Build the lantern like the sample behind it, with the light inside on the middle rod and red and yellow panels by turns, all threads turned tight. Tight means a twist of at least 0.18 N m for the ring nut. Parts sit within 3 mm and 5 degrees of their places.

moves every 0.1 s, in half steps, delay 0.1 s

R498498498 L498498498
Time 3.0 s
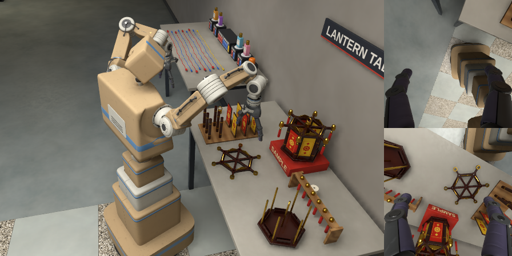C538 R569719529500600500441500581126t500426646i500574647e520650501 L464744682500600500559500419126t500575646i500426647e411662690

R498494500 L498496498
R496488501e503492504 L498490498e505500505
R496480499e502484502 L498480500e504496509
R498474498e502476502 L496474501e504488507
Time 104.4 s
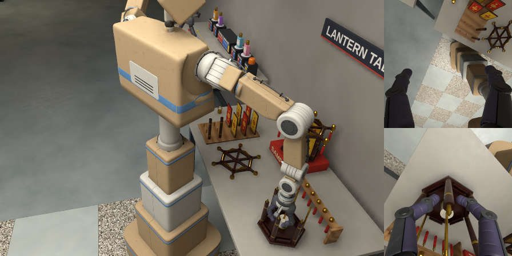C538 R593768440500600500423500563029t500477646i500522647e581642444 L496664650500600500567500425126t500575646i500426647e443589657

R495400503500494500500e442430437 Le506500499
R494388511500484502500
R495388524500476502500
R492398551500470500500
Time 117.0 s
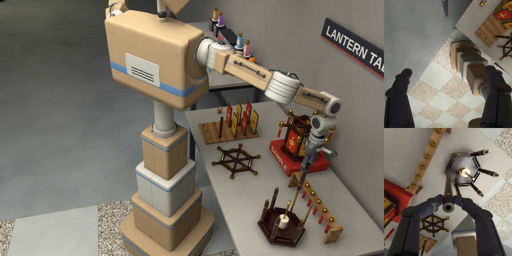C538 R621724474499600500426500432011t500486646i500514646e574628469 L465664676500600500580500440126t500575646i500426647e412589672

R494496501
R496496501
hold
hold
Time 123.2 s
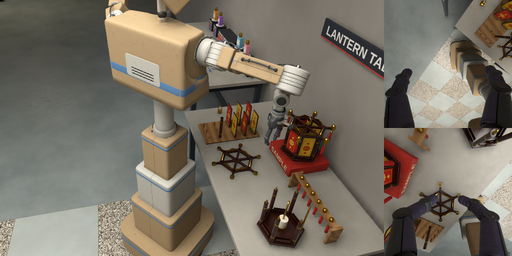C538 R595730526500600499427499432036t500473646i500526647e587629483 L466664676500600500580500440126t500575646i500426647e413589672

R447500599e542544591
R445500599e538540602
R445498599e532536612
R443500600e524526626
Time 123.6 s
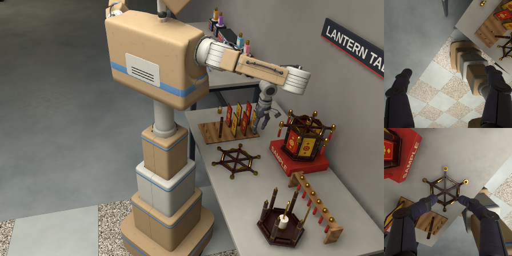C538 R585731547500600500427500432036t500473646i500526647e596638501 L466664676500600500580500440126t500575646i500426647e412589672

R445500599e517508631
R445498599e506492638
R445498599e494480640
R447498599e484478630
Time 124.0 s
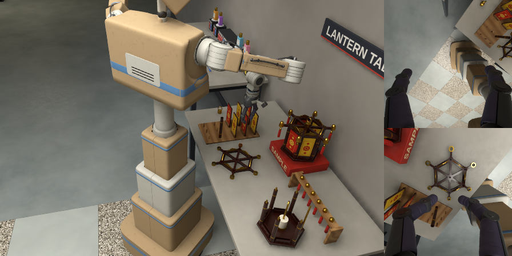C538 R574731569500600499427499432036t500473646i500526647e599641528 L466664676500600500580500440126t500575646i500426647e412589671

R447498599e470494621
R447502599e460506611
R447506597502498500500e452510602
R448514595
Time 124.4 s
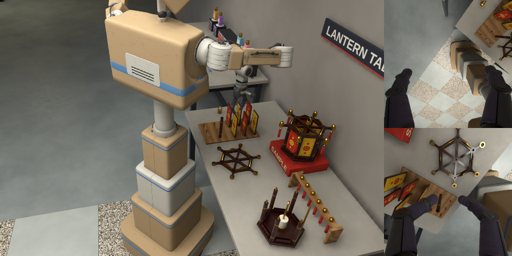C538 R564732590500600499426499432036t500473646i500526647e594639554 L465664676500600500580500440126t500575646i500426647e412589671

R449530590
R454550583
R463570569
R472588553
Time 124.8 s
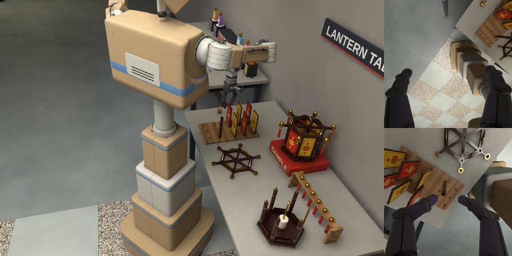C538 R554738609500600499427499432036t500473646i500526647e582644572 L465664676500600500580500440126t500575646i500426647e412589671

R480600533
R491600514
R498592502
R502576498
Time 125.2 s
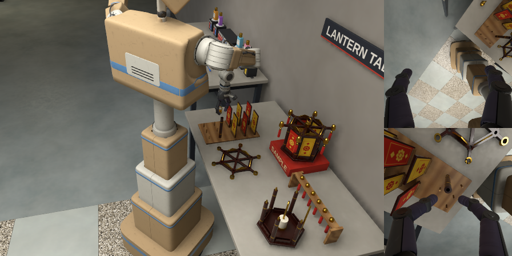C538 R549758618500600499427499432036t500473646i500526647e568656579 L465664677500600500580500440126t500575646i500426647e412589672

R503558495
R503536493
R501514496
hold
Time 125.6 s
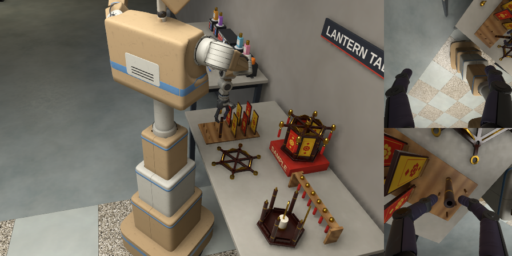C538 R549771618500600499427499432036t500473646i500526647e561664580 L465664676500600500580500440126t500575646i500426647e412589672

hold
hold
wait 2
R503496493
R504496491
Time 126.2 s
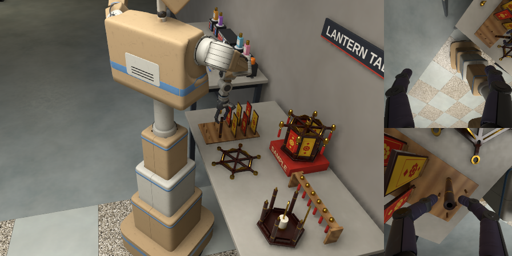C538 R549772618500600500427500432036t500473646i500526647e560665579 L465664676500600500580500440126t500575646i500426647e412589672

hold
hold
hold
R501498494
Rt500505500i500495500
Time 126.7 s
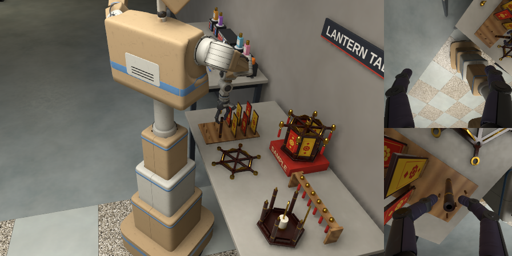C538 R550772618500600500427500432036t500473646i500526647e561665579 L465664676500600500580500440126t500575646i500426647e412589672

R499498494
Ri500495500
Rt500505500i500495500
Ri500495500
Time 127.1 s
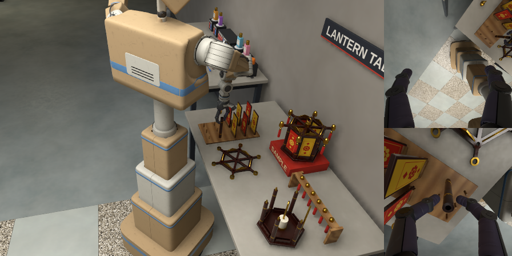C538 R549772617500600500427500432027t500478646i500522647e562665579 L465664676500600500580500440126t500575646i500426647e412589672

Rt500505500i500495500
Rt500505500i500495500
Rt500505500i500495500
Rt500505500i500495500
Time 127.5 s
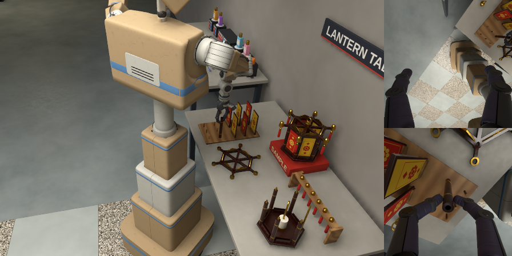C538 R549772617500600500427500432016t500484646i500516647e562665579 L465664676500600500580500440126t500575646i500426647e412589672

Rt500502499i500495498
R501498496t500506497i500489495
Rt500510495i500484492
R501494496i500485493
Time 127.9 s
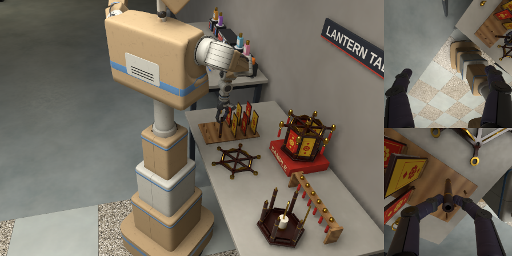C538 R549772617500600500427500431013t500485646i500514647e562665579 L465664676500600500580500440126t500575646i500426647e412589672

R499472496t500511496i500485494
R499448496
R500420498
R501402496
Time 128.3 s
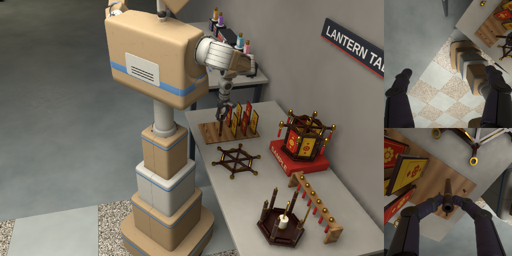C538 R549767617500600500427500432011t500486646i500514646e565662578 L465664676500600500580500440126t500575646i500426647e412589672

R502390498
R501386496
R499384496
R502390491e524418505
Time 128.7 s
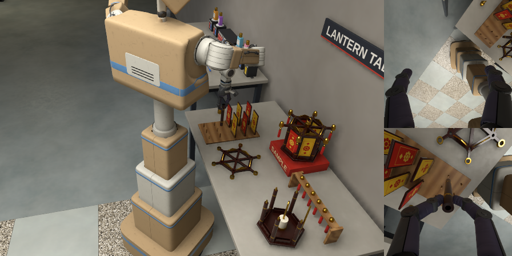C538 R550746617500600501427501431011t500486646i500514646e574650577 L465664676500600500580500440126t500575646i500426647e412589672

R516410468e533412491
R532436436e548432464
R545466413e558466437
R553484401
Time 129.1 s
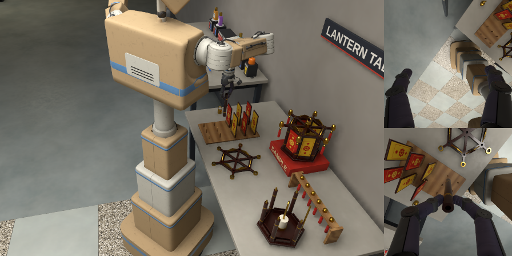C538 R553727611500600501427501431011t500486646i500514646e582634574 L465664677500600500580500440126t500575646i500426647e412589671

R554494397498502500500
R552494397
R552494397
R553494399
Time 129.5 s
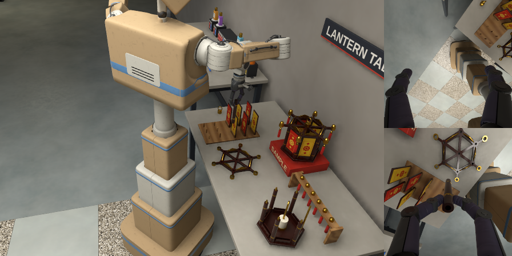C538 R564725591500600501427501432011t500486646i500514646e594632555 L465664676500600500580500440126t500575646i500426647e412589671

R553494399
R551494402
R553494399e508492380
R551494402e497488380
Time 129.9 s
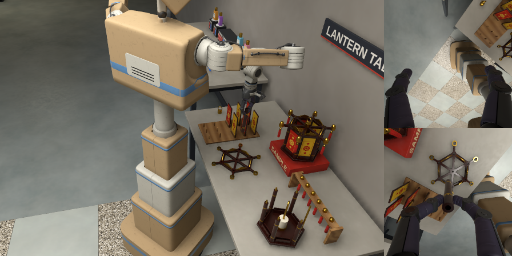C538 R575725570500600500427500432011t500486646i500514646e600631530 L465664676500600500580500440126t500575646i500426647e412589671

R551494402
R549494404
R549494402500502500500
R551492402
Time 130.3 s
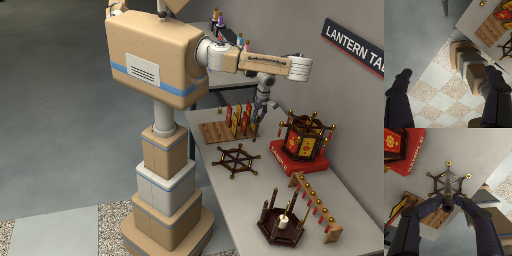C538 R586724550500600500427500432011t500486646i500514646e597630504 L465664676500600500580500440126t500575646i500426647e412589672

R553492399
R549492404
R551492402
R549494402
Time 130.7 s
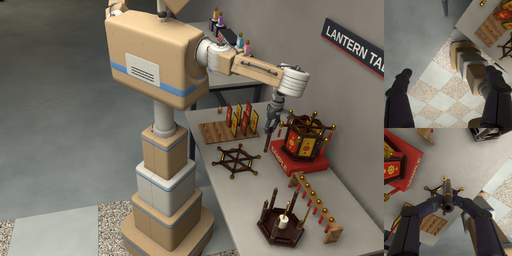C538 R597723529499600501426500433011t500486646i500514646e586631482 L465664676500600500580500440126t500575646i500426647e412589672

R551494402
R549492404
R551492402
R551492402
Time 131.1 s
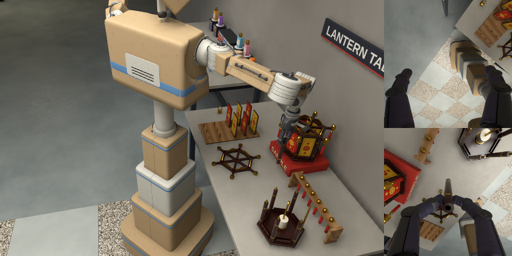C538 R608722509499600501426500433011t500486646i500514646e577630472 L465664676500600500580500440126t500575646i500426647e412589672

R547494404
R545492411
R538492427
R526494448
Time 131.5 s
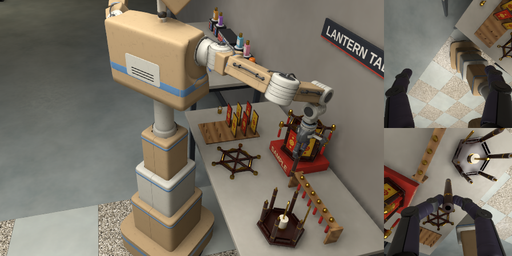C538 R618721489499600501426500433011t500486646i500514646e574629469 L466664676500600500580500440126t500575646i500426647e412589672

R511496473
hold
R498496500498502498500
hold
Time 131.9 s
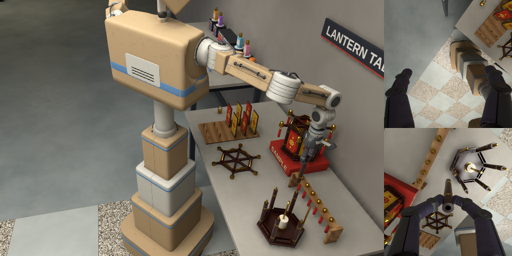C538 R622721482500600501426500433011t500486646i500514646e575628470 L466664676500600500580500440126t500575646i500426647e412589672

R498496500500500500500
hold
hold
hold
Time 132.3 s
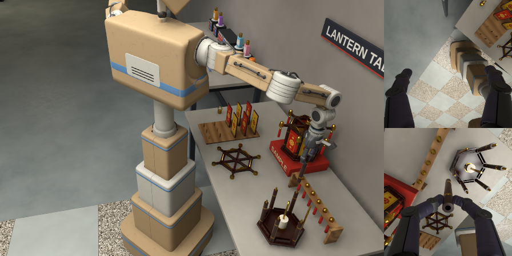C538 R622721482500600500426500433011t500486646i500514646e575628470 L466664676500600500580500440126t500575646i500426647e412589672

hold
R494498501
R493498504
R493496504
hold
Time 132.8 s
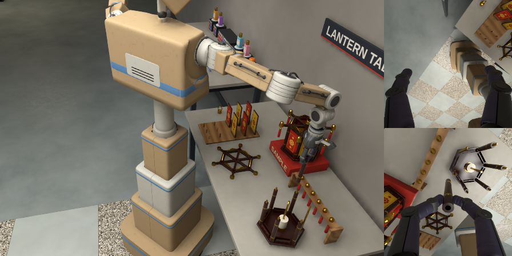C538 R622721482500600500426500433011t500486646i500514646e575628470 L466664676500600500580500440126t500575646i500426647e412589672

hold
hold
B498498500
B493491500
B485482500
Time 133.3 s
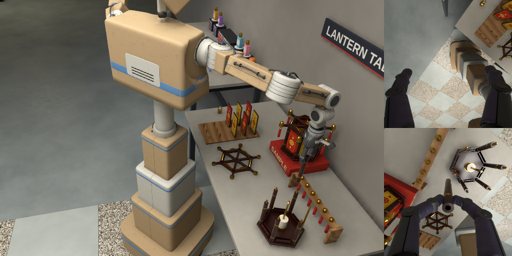C538 R621721482500600500426500433011t500486646i500514646e575628469 L466664676500600500580500440126t500575646i500426647e413589671

B478474501
B473469501
B471467501
B473468500
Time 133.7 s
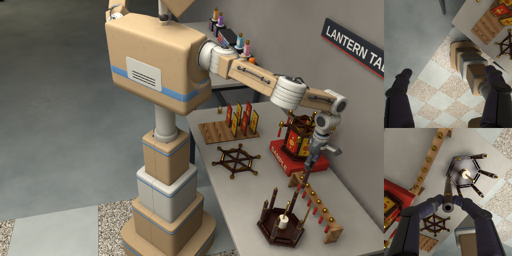C538 R624721470500600500426500433011t500486646i500514646e577628457 L468664663500600500580500440126t500575646i500426647e415589659

B476472500
B482478500
B489487500
hold
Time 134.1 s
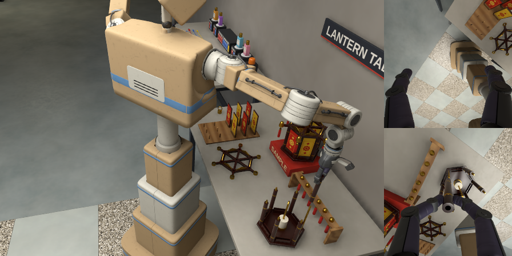C538 R628721454500600501426500433011t500486646i500514646e581628442 L472664648499600500580500440126t500575646i500426647e418589644

hold
hold
hold
hold
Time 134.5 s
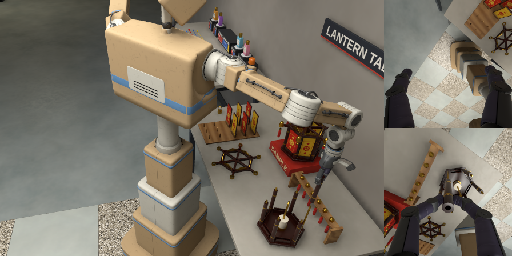C538 R628721454500600500426500433011t500486646i500514646e581628441 L471665648500600500580500440126t500575646i500426647e418589642

hold
hold
hold
hold
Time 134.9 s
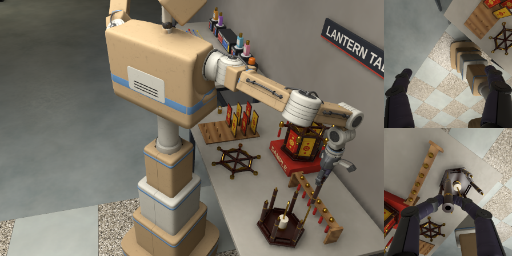C538 R628721453500600500426500433011t500486646i500514646e582628441 L472664646500600500580500440126t500575646i500426647e419589642

hold
R496510503
R497522505500500498500
R496516503
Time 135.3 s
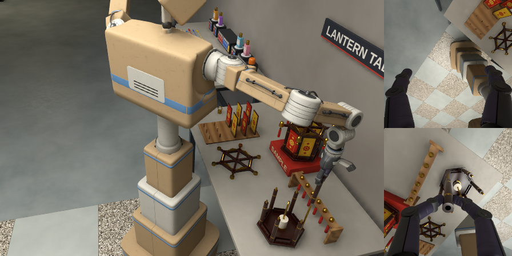C538 R628722454500600500426500433011t500486646i500514646e582628441 L472664647500600500580500440126t500575646i500426647e419589642

R496502501
hold
hold
R496506499
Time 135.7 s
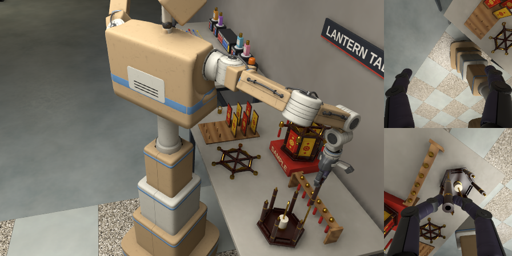C538 R628724454500600500426500433011t500486646i500514646e582628441 L472664647500600500580500440126t500575646i500426647e419589642

R498516498
R498520498
R496516499
R496508499
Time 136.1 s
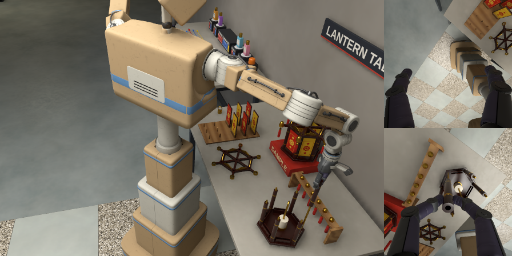C538 R628727454500600500426500433011t500486646i500514646e583629442 L472664647500600500580500440126t500575646i500426647e419589642

hold
hold
hold
R498516500
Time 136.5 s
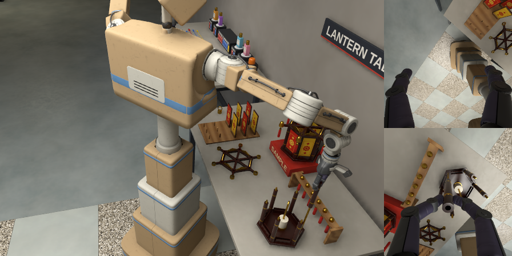C538 R628729454500600500426500433011t500486646i500514646e583629442 L472664647500600500580500440126t500575646i500426647e419589642

R498538500
R498558500
R498570500
R498576498
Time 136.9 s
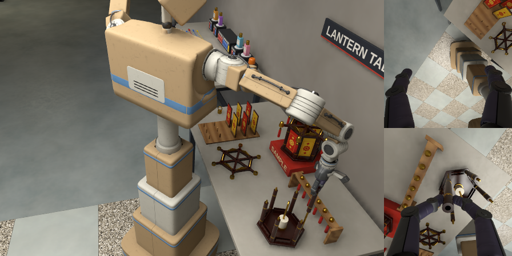C538 R628739454500600500426500433011t500486646i500514646e587631446 L472664647500600500580500440126t500575646i500426647e419589642

R498578498
R496578499e539538568
R496576501e526556558
R494572501e511566545
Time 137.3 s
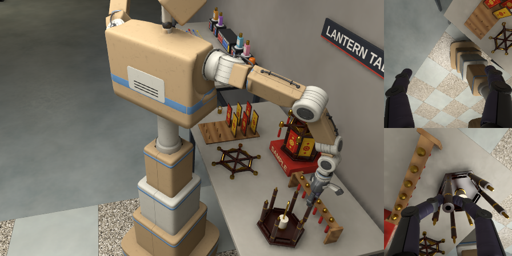C538 R628756454500600500426499433011t500486646i500514646e596636458 L472664647500600500580500440126t500575646i500426647e419589642

R496560499e501564533
R496546499e494554522
R496530499
R496514499
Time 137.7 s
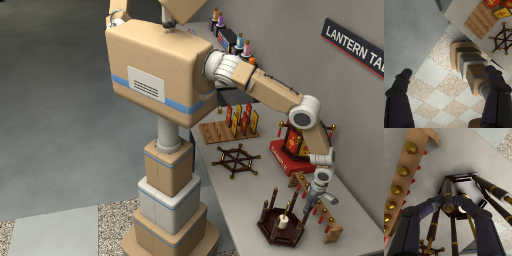C538 R628768454500600500426500433011t500486646i500514646e597649465 L472664647500600500580500440126t500575646i500426647e419589642

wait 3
Rt500508496i500489496
Rt500503499i500496499
Rt500499500i500501500
Rt500497500i500503500
Rt500495500i500505500
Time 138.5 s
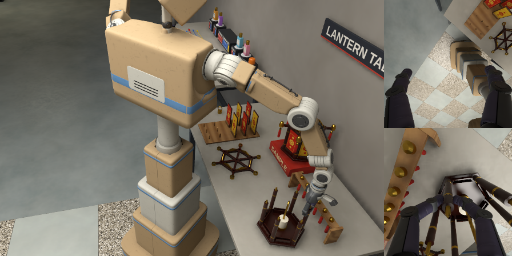C538 R628769454500600500426500433014t500485646i500515647e596651466 L472664647500600500580500440126t500575646i500426647e419589642

Rt500492500i500508500
Rt500494500i500506500
hold
R498492500i500501500
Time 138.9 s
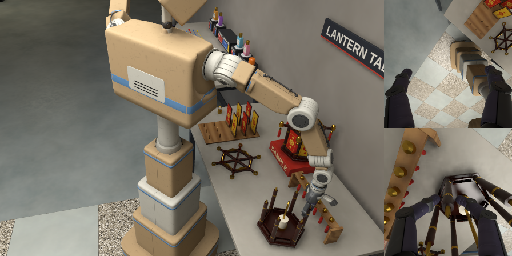C538 R628770454500600500426500433028t500477646i500522647e596651466 L472664647500600500580500440126t500575646i500426647e419589642

R498472500
R498448498i500499500
R498426498500504500500t500504499i500494498
R496418499500510500500t500502500i500498500
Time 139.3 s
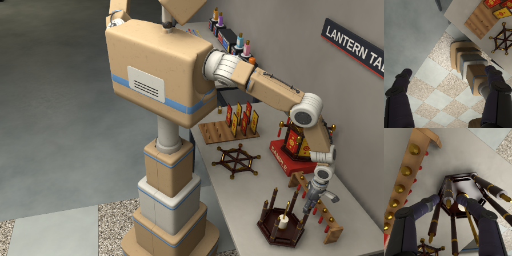C538 R628763454501600500426500433029t500477646i500522647e597646464 L472664647500600500580500440126t500575646i500426647e419589642

R494432501500522502500t500503499i500495499
R495452503500532502500t500499501i500502501
R497464505500538502500t500500501i500501501
R499466506500540500500
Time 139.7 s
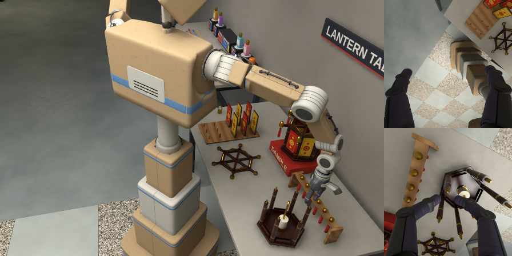C538 R628750454501600500415500447024t500479646i500519646e594634456 L472664647500600500580500440126t500575646i500426647e419589642

R498466509500540500500
R496466511500540500500
R494466511500540500500
R494466511500538500500
